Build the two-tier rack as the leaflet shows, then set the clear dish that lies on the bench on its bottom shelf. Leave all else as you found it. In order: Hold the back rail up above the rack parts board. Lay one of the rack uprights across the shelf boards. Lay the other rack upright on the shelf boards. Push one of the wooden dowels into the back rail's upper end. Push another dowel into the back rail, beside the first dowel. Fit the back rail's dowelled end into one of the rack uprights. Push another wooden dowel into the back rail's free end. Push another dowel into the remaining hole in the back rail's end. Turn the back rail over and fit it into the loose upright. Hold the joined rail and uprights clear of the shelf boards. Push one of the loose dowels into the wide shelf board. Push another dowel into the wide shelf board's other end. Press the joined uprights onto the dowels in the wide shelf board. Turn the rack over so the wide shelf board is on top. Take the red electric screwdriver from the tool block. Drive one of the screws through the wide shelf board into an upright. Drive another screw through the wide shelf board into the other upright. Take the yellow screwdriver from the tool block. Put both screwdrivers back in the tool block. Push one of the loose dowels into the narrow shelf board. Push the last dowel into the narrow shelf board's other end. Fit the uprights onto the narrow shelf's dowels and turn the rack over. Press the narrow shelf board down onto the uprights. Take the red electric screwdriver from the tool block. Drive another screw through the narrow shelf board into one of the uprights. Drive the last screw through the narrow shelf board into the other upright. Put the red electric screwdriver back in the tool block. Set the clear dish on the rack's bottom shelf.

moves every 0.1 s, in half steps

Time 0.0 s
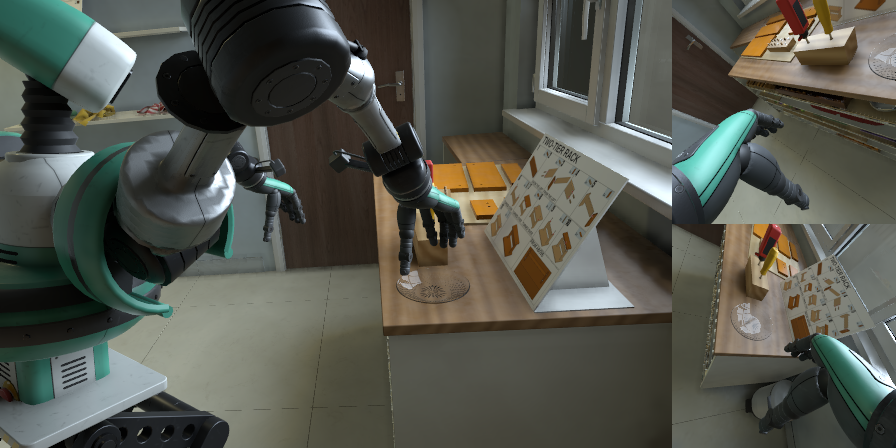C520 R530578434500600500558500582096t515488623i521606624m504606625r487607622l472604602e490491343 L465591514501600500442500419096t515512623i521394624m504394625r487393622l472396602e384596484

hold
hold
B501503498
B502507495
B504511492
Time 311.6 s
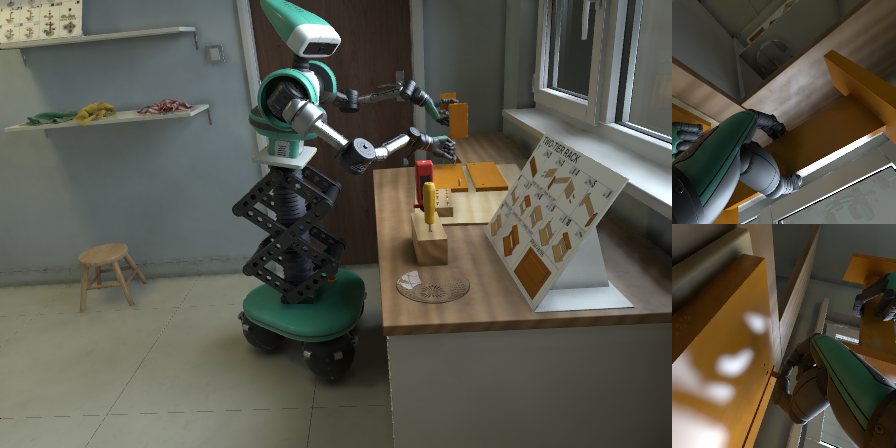C520 R611617728582550471533500594000t517537606i519554608m506545563r490543556l478542551e513587652 L621578778600499499499400500054t515488624i524419625m507419626r490457556l478458551e513566830

R502498499496500485500
R500498497497500487500
R499498498498500491500
R499500498499500496500
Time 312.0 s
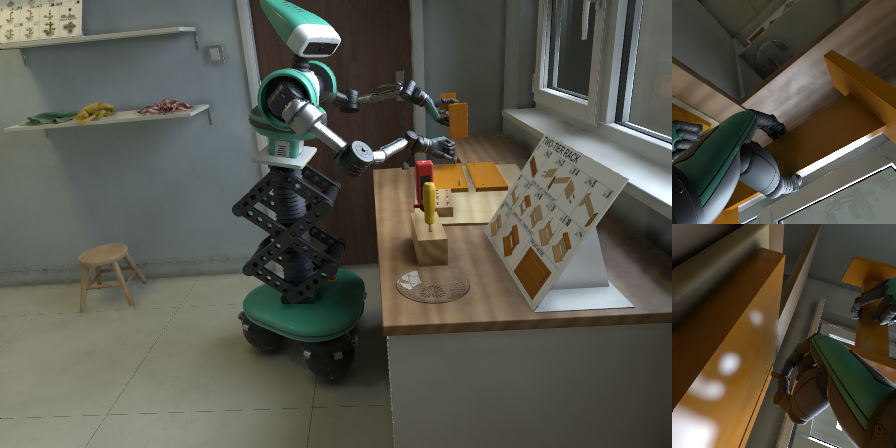C520 R611617727585543470533500594000t517537606i519554608m506545563r490543556l478542551e511590652 L621578778600499499499400500054t515488624i524419625m507419626r490457556l478458551e513566830

hold
hold
R498498501
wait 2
R499502498
R499504498
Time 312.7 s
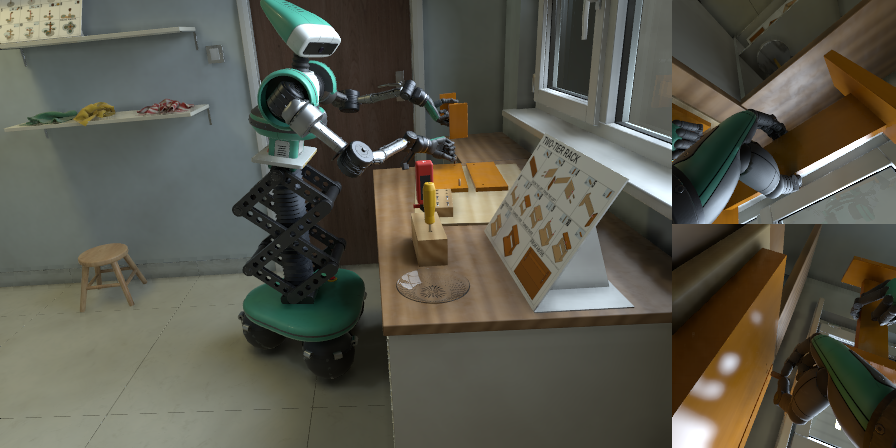C520 R611617727586542470533500594000t517537606i519554608m506545563r490543556l478542551e511590652 L621578778600499499499400500054t515488624i524419625m507419626r490457556l478458551e513566830

R499506498
R498504501
R498504501
hold
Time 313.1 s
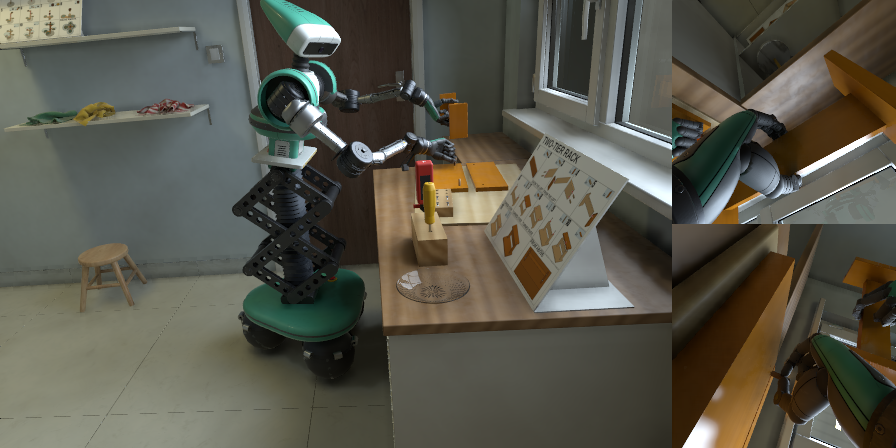C520 R611618727586542470533500594000t517537606i519554608m506545563r490543556l478542551e510590653 L621578778600499499499400500054t515488624i524419625m507419626r490457556l478458551e513566830

R499502498t502511495i503488491
hold
R499502498
hold
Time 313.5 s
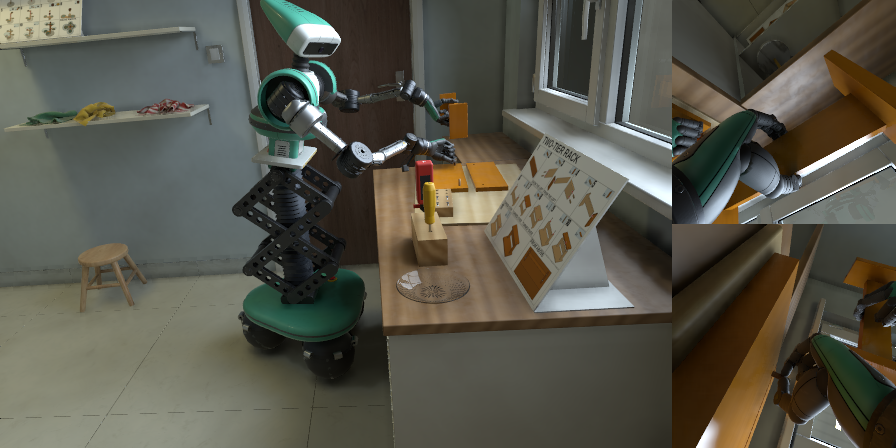C520 R611619727586542470533500594000t517537606i519554608m506545563r490543556l478542551e510590653 L621578778600499499499400500054t515488624i524419625m507419626r490457556l478458551e513566830

R500500500
hold
hold
hold
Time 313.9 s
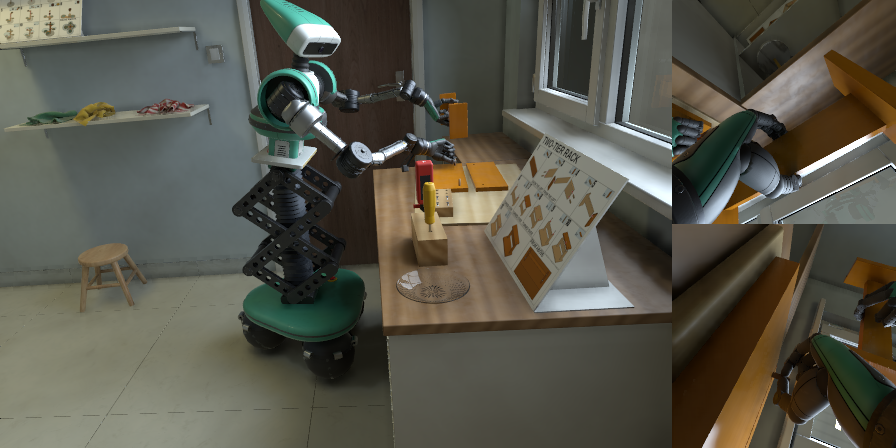C520 R611619727586542470533500594000t518537607i519553608m506545562r490543556l478542551e510591653 L621578778600499499499400500054t515488624i524419625m507419626r490457556l478458551e513566830

hold
Rt502515491i504485489
R500500497t502516491i504484488
R500502497
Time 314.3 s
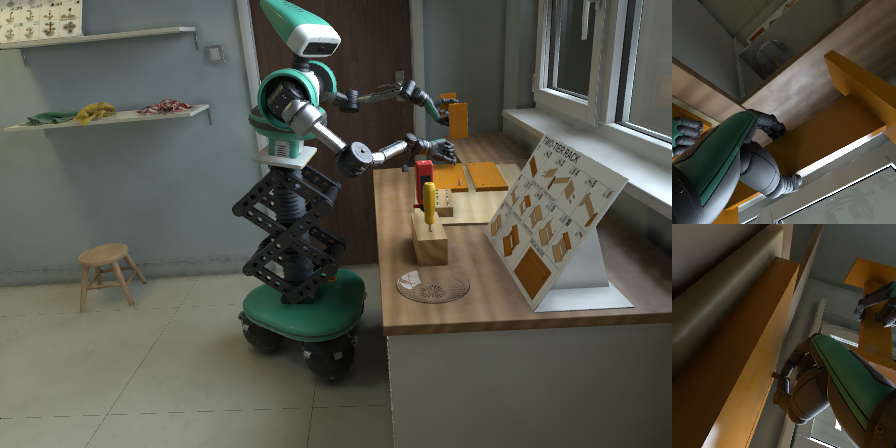C520 R611619727586542470533500594000t518537607i519553608m506545562r490543556l478542551e510590653 L621578778600499499499400500054t515488624i524419625m507419626r490457556l478458551e513566830

Lt503471495
R500504497
R500506497
hold
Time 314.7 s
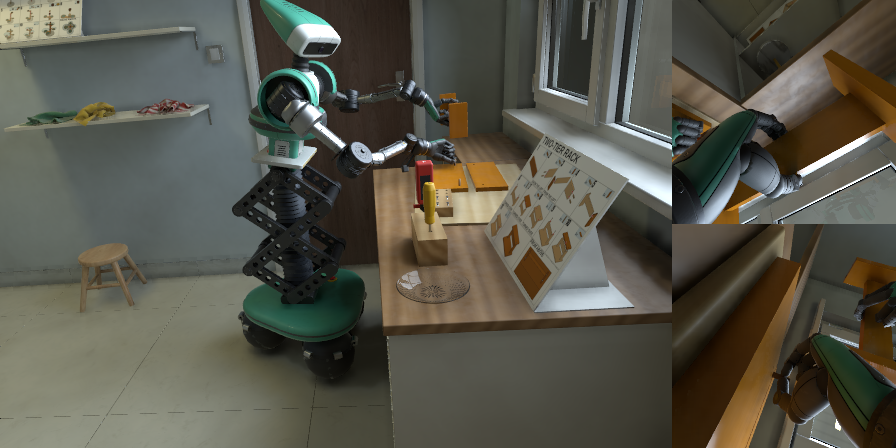C520 R611619727586542470533500594000t518537607i519553608m506545562r490543556l478542551e510591653 L621578778600499499499400500054t516488625i524419625m507419626r490457556l478458551e513566830

R500508497
hold
hold
hold
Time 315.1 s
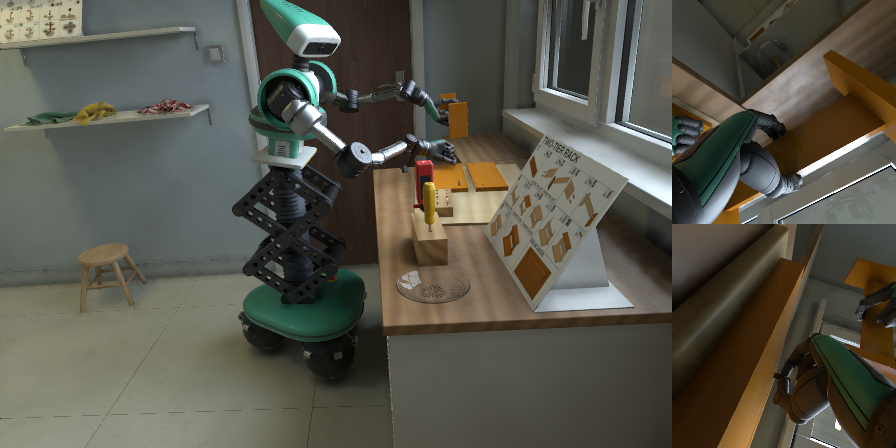C520 R611619727586542470533500594000t518537607i519553608m506545562r490543556l478542551e510591653 L621578778600499499499400500054t516488625i524419625m507419626r490457556l478458551e513566830

hold
R500506497
R500508497
R499510498
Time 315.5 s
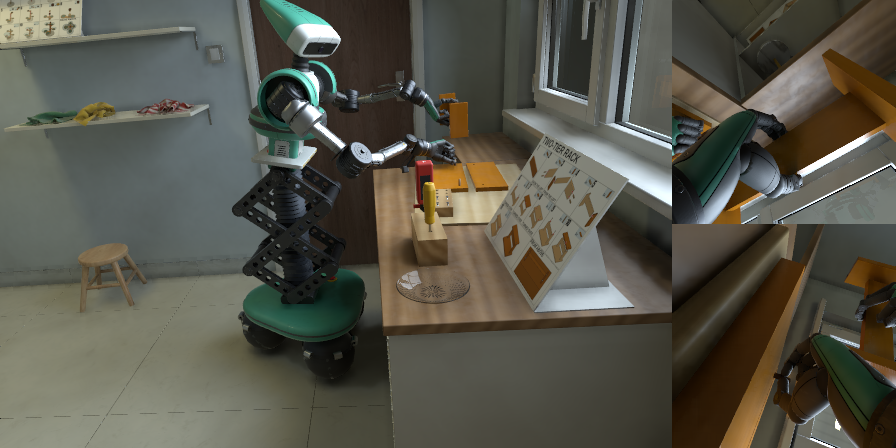C520 R611620727586542470533499594000t518537607i519553608m506545562r490543556l478542551e510591653 L621578778600499499499400500054t516488625i524419625m507419626r490457556l478458551e513566830

Lt501471494
R500510497
hold
hold
